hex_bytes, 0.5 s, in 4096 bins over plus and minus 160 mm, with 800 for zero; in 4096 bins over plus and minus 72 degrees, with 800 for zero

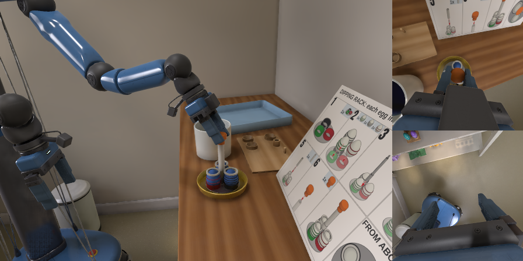R -373 366 538, 19 98 2, 3 1 -100, 94. L 48 298 654, 47 85 -24, -44 -1 -90, 32. Base. Camera 463, -3 39 92, 100 7 0

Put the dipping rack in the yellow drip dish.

8008008008008008000007EB802821800800800429800800800
